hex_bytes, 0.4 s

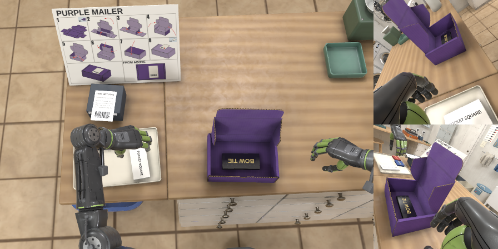R 416 1213 356, -35 94 -4, -70 -23 68, 32, tips 15 24 124, 21 70 125, 4 70 125, -13 71 122, -27 73 110. L -165 1263 407, 4 100 1, -95 4 -30, 70, tips 15 -4 125, 21 -89 126, 4 -89 125, -13 -90 122, -27 -91 109. Base. Camera 2286, 0 93 37, 100 0 0

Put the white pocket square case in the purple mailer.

7FE7FC7FE800800800AAC80080080080080080080080080080080080080080080076A8EE7F480780392E46A800800800800800800800800800800800800800800800800800800
